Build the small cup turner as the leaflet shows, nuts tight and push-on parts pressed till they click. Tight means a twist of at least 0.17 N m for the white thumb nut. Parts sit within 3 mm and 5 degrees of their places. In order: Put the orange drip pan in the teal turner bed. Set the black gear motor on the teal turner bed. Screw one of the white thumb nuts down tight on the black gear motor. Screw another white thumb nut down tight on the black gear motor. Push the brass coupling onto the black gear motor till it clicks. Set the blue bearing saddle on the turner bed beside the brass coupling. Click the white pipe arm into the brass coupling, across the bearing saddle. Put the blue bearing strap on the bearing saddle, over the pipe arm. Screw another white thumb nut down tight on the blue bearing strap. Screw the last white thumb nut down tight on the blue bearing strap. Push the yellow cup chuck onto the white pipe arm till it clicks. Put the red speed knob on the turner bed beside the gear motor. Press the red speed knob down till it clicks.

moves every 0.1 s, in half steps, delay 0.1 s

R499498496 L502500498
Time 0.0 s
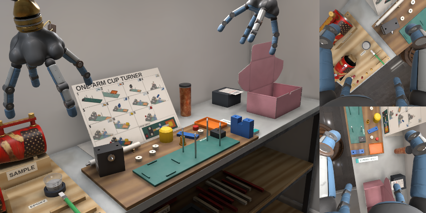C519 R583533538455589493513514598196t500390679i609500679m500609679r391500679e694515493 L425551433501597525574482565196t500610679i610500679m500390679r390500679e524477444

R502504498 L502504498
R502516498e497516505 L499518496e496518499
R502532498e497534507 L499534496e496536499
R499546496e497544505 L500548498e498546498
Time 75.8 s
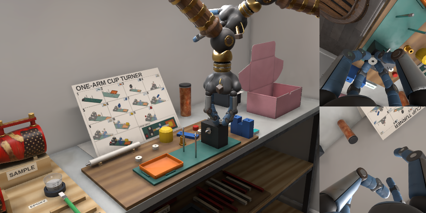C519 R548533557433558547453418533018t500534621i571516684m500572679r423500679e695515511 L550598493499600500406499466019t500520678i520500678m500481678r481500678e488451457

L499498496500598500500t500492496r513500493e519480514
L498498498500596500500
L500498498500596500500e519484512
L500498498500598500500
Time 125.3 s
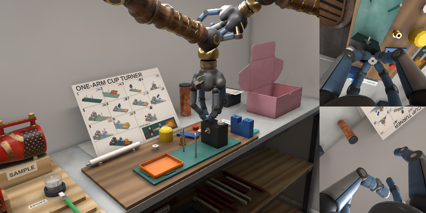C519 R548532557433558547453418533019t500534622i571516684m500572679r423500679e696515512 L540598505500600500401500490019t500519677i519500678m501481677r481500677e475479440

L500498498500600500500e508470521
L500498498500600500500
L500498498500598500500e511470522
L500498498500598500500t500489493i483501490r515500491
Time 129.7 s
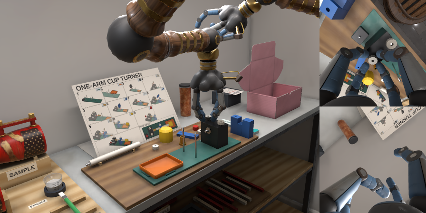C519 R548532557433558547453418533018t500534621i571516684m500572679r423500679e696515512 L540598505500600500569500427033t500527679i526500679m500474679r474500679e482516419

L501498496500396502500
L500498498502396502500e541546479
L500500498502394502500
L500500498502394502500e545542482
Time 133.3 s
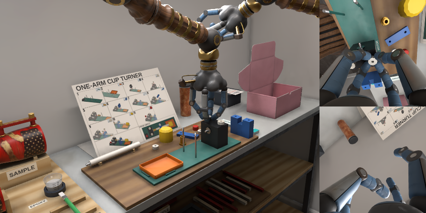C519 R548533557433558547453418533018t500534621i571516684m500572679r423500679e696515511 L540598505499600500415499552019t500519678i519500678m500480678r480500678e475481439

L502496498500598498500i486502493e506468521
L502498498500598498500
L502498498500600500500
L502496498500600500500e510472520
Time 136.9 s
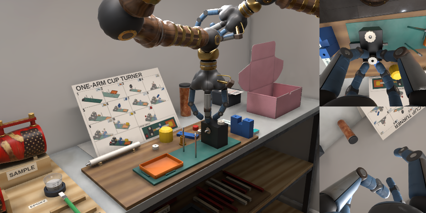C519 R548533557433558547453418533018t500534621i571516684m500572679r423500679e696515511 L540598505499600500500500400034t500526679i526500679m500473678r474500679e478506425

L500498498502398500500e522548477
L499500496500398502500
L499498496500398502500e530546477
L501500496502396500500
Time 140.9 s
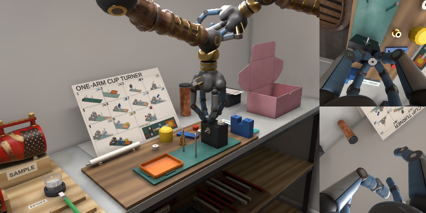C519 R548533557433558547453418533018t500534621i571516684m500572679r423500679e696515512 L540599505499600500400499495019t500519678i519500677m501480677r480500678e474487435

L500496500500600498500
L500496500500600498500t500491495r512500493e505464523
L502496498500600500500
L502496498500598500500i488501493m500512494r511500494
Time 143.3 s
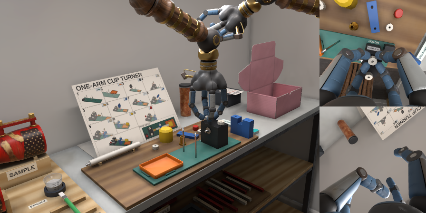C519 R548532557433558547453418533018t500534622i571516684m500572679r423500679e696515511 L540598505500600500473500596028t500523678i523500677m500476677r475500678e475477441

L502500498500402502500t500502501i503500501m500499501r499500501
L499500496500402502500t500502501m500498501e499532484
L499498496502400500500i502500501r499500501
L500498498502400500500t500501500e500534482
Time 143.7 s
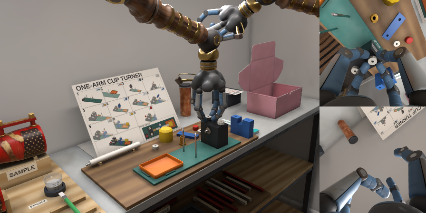C519 R548533557433558547453418533018t500534621i571516684m500572679r423500679e696515511 L540598505499600499420500560032t500526679i525500678m500475678r474501679e475482439

L501500496500402500500
L500498498500402502500
L501500496500400502500e506538480
L500498498502400500500
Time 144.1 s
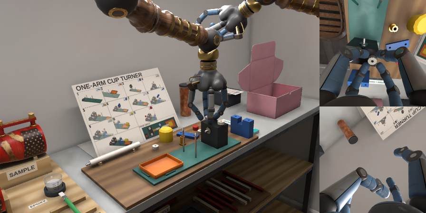C519 R548533557433558547453418533018t500534622i571516684m500572679r423500679e696515511 L540598505499600499401499489033t500527679i526500678m500474678r474501679e475490434

L500498498502398500500e508542478
L499500496500396500500
L499500496500396502500e514544479
L500500498500396502500
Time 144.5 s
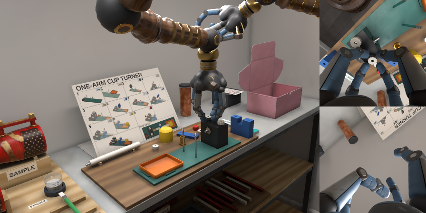C519 R548533557433558547453418533018t500534621i571516684m500572679r423500679e696515511 L540598505500600499445499417033t500527679i526500678m500474678r474500679e477502427

L502498498502398500500e518546478
L501498496502398500500
L499498496500396502500
L500500498500394502500e530548477
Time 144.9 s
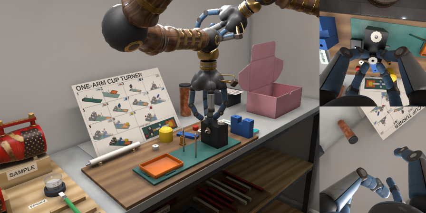C519 R548533557433558547453418533019t500534622i571516684m500572679r423500679e696515512 L540598505500600500510500401033t500527679i526500678m500474678r474500679e479510422

L502500498502394502500
L502500498502392502500e534548477
L501500496502392500500
L499498496502392500500e540546477
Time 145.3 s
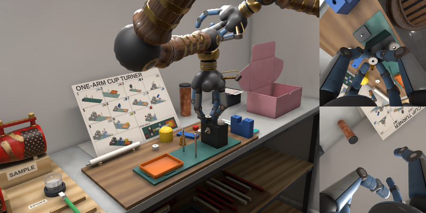C519 R548533557433558547453418533018t500534621i571516684m500572679r423500679e696515512 L540598505500600500579500439033t500527679i526500678m500474678r474500679e486521416

L499498496500392502500
L500498498500392502500e548542484
L502500498502392502500
L502500498502390502500e552536483
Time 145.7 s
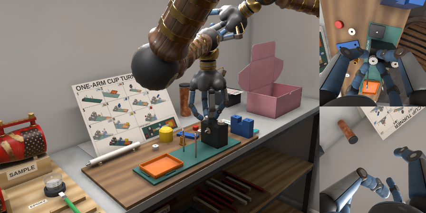C519 R548533557433558547453418533018t500534622i571516684m500572679r423500679e696515512 L540598505500600500596500527033t500527679i526500678m500474678r474500679e499534410

L501500496500390502500
L499498496500416502500
L501500496500462502500e516510499
L500498498502492502500
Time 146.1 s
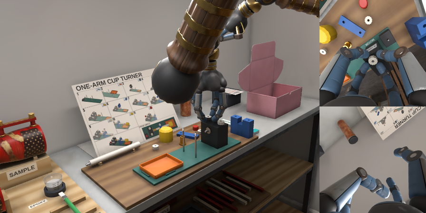C519 R548532557433558547453418533018t500534622i571516684m500572679r423500679e695515511 L540598505500600499565501576033t500527679i526500678m500474678r474500679e507539407

hold
L500498498500500500500
hold
hold
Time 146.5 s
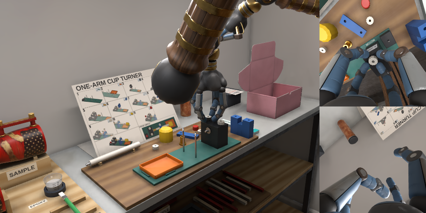C519 R548533557433558547453418533018t500534621i571516684m500572679r423500679e695515512 L540598505499600500565501576033t500527679i526500678m500474678r474500679e507539407

L502500498500506500500t500495500i496500500m500504500r505500500
L502500498500512500500
L499498496500516500500t500495500i496500500m500504500r505500500
L499498496500524500500t500499499i498500499m500502499r503500498
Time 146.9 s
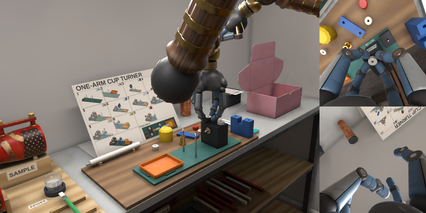C519 R548533557433558547453418533019t500534622i571516684m500572679r423500679e695515512 L540598505499600499570501571025t500522679i523500679m500477679r478501679e506538407

L500498498500556500500t500494497i491500496m500509496r510499495e468478513
L500498498500590500500t500490495i485500492m500515492r516499491
L498498498500606498500t500487493i480500489m500521488r521499488e445458522
L498496498500610498500i482500490
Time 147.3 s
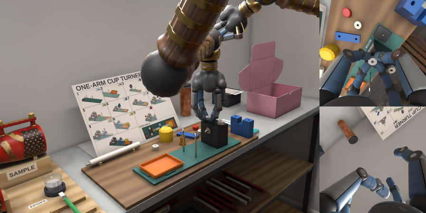C519 R548532557433558547453418533018t500534621i571516684m500572679r423500679e695515512 L540599505499600500598501521019t500518677i519499677m499480677r480502678e498533410

L498496498500610498500i483501490m501519489e448452527
L498496498500610498500
L498496498500610500500r521497489e455446530
L498496498500608500500m502518490
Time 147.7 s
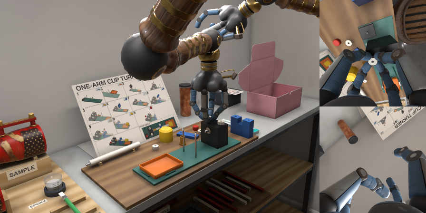C519 R548533557433558547453418533019t500534622i571516684m500572679r423500679e696515512 L540599505499600500587501451019t500519677i518500677m499481677r480502678e490526414

L498496498500608498500e464444534
L498496500498610498500r520496488
L498496500500608500500e472446534
L500496500500604500500
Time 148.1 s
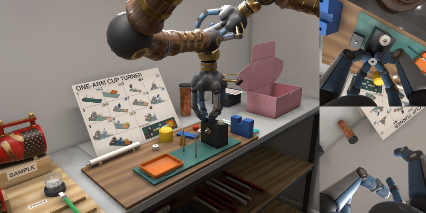C519 R548533557433558547453418533018t500534621i571516684m500572679r423500679e696515511 L540599505499600500513500401019t500519677i519500677m500481677r481502678e480511421

L500496498500604498500e480448531
L498496500500604498500
L500496500500604500500
L500496500500604500500e488450533
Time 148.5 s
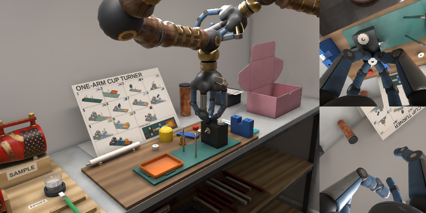C519 R548533557433558547453418533018t500534622i571516684m500572679r423500679e696515511 L540599505499600500440500420019t500519677i519500677m500481677r481502678e476501427

L500496500498604500500
L500496500498604500500
L500496498500602498500e495456527
L500496498500600498500
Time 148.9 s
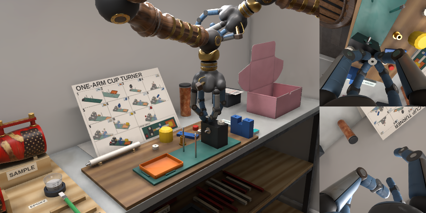C519 R548533557433558547453418533018t500534621i571516684m500572679r423500679e696515511 L540599505499600500403499477019t500519677i519500677m500481677r481501678e475494432

L500496498500600500500
L500496498500600500500e503462524
L500496498500598500500
L500496498500598500500
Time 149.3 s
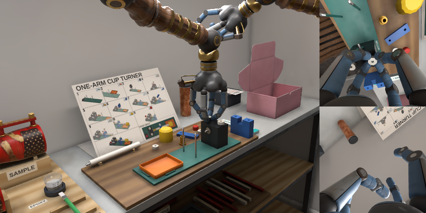C519 R548532557433558547453418533018t500534621i571516684m500572679r423500679e696515511 L540599505499600500418499557019t500518677i519500677m500480677r481501678e475483438

L500496498500598500500e507466523
L500496498500598500500
L500496498500598500500
L500496498500600500500e508470521
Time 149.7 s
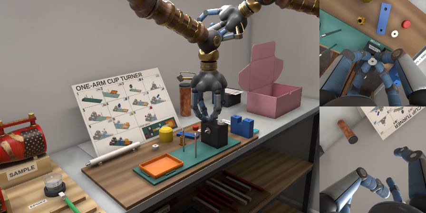C519 R548533557433558547453418533018t500534622i571516684m500572679r423500679e696515511 L540599505499600500470500595019t500519677i519500677m500480677r481501678e475477441

L500496498500600500500
L500496498498598500500
L500496498498598500500e513466522
L500496498500580500500i483502491r520497488e515462525
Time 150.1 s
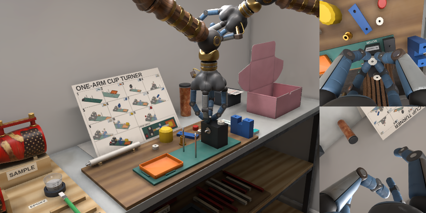C519 R548532557433558547453418533018t500534621i571516684m500572679r423500679e696515511 L540599505499600499551501586019t500519677i519500677m500480677r481501678e478469446

L498496498500540500500
hold
hold
hold
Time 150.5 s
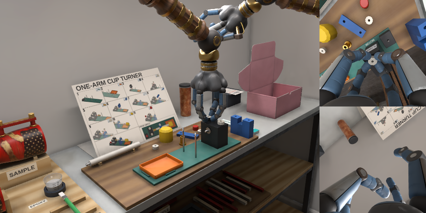C519 R548532557433558547453418533019t500534622i571516684m500572679r423500679e696515511 L540599505499600499566501575019t500519677i519500677m500480678r481501678e479467448

L498496498502494500500t500494497i490501495m500510495r512498494
L498496498502484500500t500499500i499500500m500501500r501500500
L497496496500452500500t500501500i501500500m500499500r499500500e486544474
L499498496500418500500t500501499i502500499m500499499r499500499
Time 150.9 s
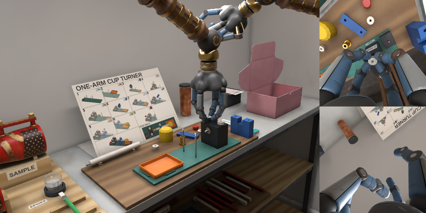C519 R548532557433558547453418533018t500534621i571516684m500572679r423500679e696515511 L540598505499600500553501585022t500520678i520501678m500478679r479501679e477470446

L499500496502402500500t500502499i502500499m500499499r499500499
L500498498502400500500t500502499i502499499m500498499r498500499
L500498498500400500500t500502500m500498500e497530486
L502498498500400502500i501500500
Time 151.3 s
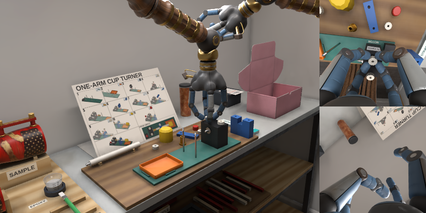C519 R548533557433558547453418533018t500534622i571516684m500572679r423500679e696515511 L540598505500600500481500598026t500523677i522500677m500477677r477501678e475478440

L502500498500402502500i501500501r499500500
L501500496500402500500t500501501i502500502r498500501e500534482
L499500496502400500500t500503501i503500501m500498501
L499498496502400502500t500503501i502500501r498499501
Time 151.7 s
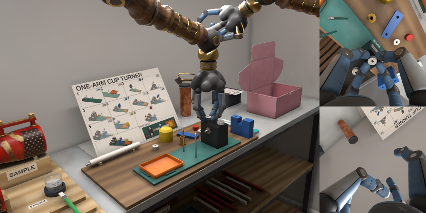C519 R548532557433558547453418533018t500534622i571516684m500572679r423500679e696515511 L540598505500600500419500558029t500524678i524500678m500476678r475501678e474486436

L499498496500402502500t500502501i502500501e505538483
L502498498500402500500
L502500498500400500500m500499500e506538480
L500500498502398500500
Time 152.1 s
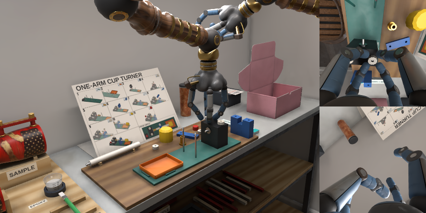C519 R548533557433558547453418533018t500534621i571516684m500572679r423500679e696515511 L540598505500600499401500487032t500526679i526500679m500474678r474500679e475494431

L499498496502398502500
L499498496500396502500e514544479
L500500498500396500500
L502500498502396500500e519546476
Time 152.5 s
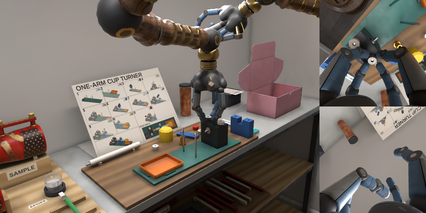C519 R548532557433558547453418533018t500534622i571516684m500572679r423500679e696515512 L540598505499600500432499427033t500526679i526500679m500474678r474500679e476502427

L501500496502396500500
L499498496500398502500e524546477
L499500496500398502500
L500500498502396500500e530546477
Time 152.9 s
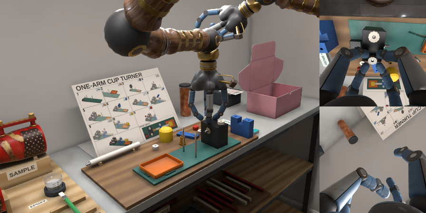C519 R548533557433558547453418533018t500534621i571516684m500572679r423500679e696515511 L540598505499600499513500401033t500526679i526500679m500474678r474500679e482515419

L502500498502396500500
L500498498500396502500
L501500496500396502500e539546482
L502498498502396502500
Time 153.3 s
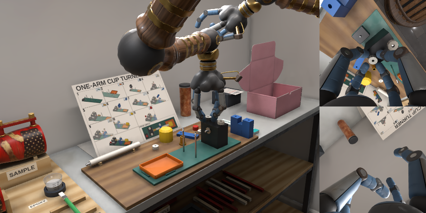C519 R548533557433558547453418533019t500534622i571516684m500572679r423500679e696515511 L540598505500600499573500432033t500526679i526500679m500474678r474500679e488523415

L500498498502398502500e543540481
L499500496500398502500
L499500496500396502500e548536484
L502500498502396502500
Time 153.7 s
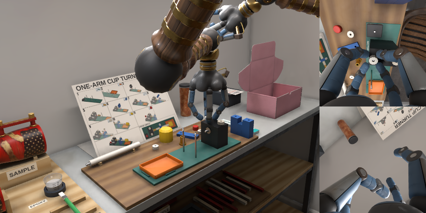C519 R548533557433558547453418533018t500534621i571516684m500572679r423500679e696515511 L540599505500600499599500514033t500526679i526500679m500474678r474500679e500535409

L502498498502396502500e547530488
L501498496502398502500
L500498498502418502500
L501500496500458500500
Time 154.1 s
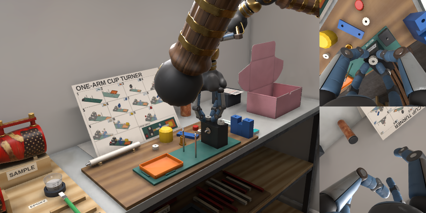C519 R548533557433558547453418533018t500534622i571516684m500572679r423500679e696515512 L540598505500600500569500572033t500526679i526500679m500474678r474500679e508540406

L502500498500488500500
hold
Lt500501500
L500498498500504502500t500496500i495500500m500504500r505500500
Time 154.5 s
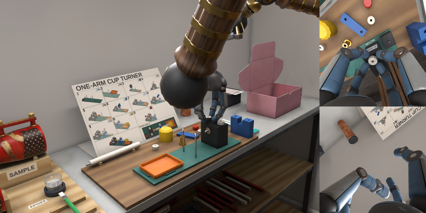C519 R548533557433558547453418533018t500534621i571516684m500572679r423500679e695515512 L540599505500600500560500580033t500526679i526500679m500474678r474500679e512542406

L500498498500508500500
L499498496500512500500t500495500i495500500m500504500r505500500e487492507
L499498496500516500500t500498499i496500498m500503499r504500498
L500498498500536500500t500493496i489500494m500510495r511500494
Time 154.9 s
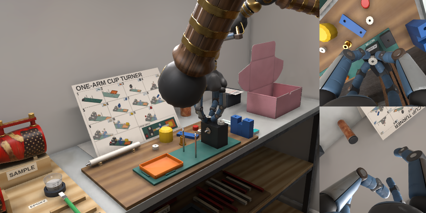C519 R548533557433558547453418533018t500534621i571516684m500572679r423500679e695515512 L540598505499600499567501574024t500521679i521500679m500478678r478500679e510541406

L500498498500572500500t500492495i487500492m500513493r514500492e464478512
L500498498500600500500t500492496i486500492m500514493r515499492
L500496498500608498500t500491495i484500491m500515491r517499490e447462519
L500496498500608498500t500490494i483500490m500517490r519499489
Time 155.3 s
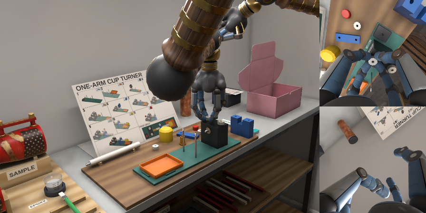C519 R548532557433558547453418533019t500534622i571516684m500572679r423500679e695515512 L540599505499600500598501517020t500519677i519500677m500480677r480501678e501535409

L500496498500610498500t500489494i482500490m500518490r520499489e446454525
L500496498500610498500m500517490
L498496498500608498500e451450529
L498494498500608500500
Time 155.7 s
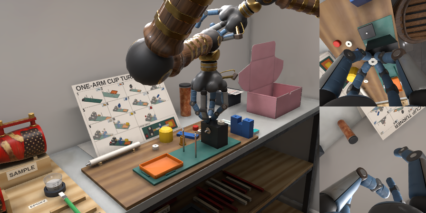C519 R548533557433558547453418533018t500534621i571516684m500572679r423500679e696515511 L540599505499600500580500439019t500519677i518500677m500481677r480501678e490526414

L498496498500610500500e460446533
L498496498498610498500
L498496498498608498500e466444534
L500496498500606500500
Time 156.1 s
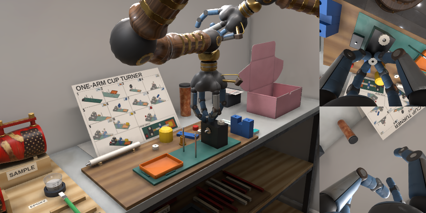C519 R548533557433558547453418533019t500534622i571516684m500572679r423500679e696515512 L540599505499600500509500400019t500519677i519501677m501481677r481501678e482514420

L500494498500606500500e476446532
L498494498500604498500
L498496498500604498500e482448532
L500496498500604500500
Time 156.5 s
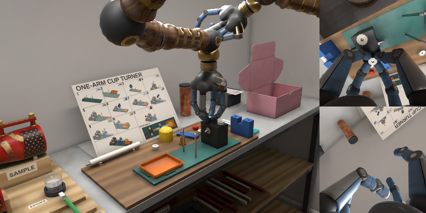C519 R548533557433558547453418533018t500534621i571516684m500572679r423500679e696515511 L540599505500600500436500423019t500519677i519500677m501481677r481501678e477503426

L500494500500604500500
L498494500500602500500e492450532
L498496500500602500500i481503489m501517491r519496489
L500496500500600500500i481506489m503517491r519493489
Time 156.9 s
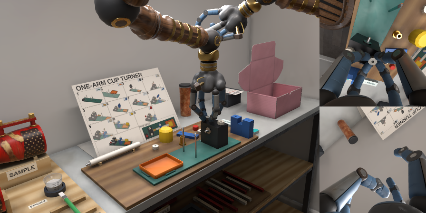C519 R548532557433558547453418533018t500534622i571516684m500572679r423500679e696515512 L540599505499600500400499490018t500519677i519495677m496481677r482505677e475493432

L500494498500600500500i481509489m506517491r518491489e499460527
L500496500500600500500i482511489m509517490r518490489
L502496498500600500500
L500494498500600500500i481515489m512516491r516488491e503462524
